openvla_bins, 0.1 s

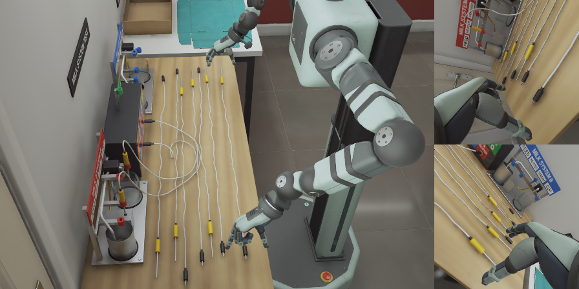R 17 -318 1765, 0 72 70, -100 1 -1, 81, tips 12 -10 103, 20 89 104, 5 88 105, -9 34 55. L 76 257 1152, 0 92 40, 100 -3 6, 60, tips 13 10 103, 13 -89 104, 5 -36 63, -9 -34 55. Base. Camera 1039, 1 -73 -68

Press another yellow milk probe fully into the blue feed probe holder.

128 129 128 128 128 128 255 128 131 128 128 125 128 128 126 128 128 128 128 128 128 128 128 128 128 191 129 127 128 128 129 128 128 128 128 128 128 128 128 128 128
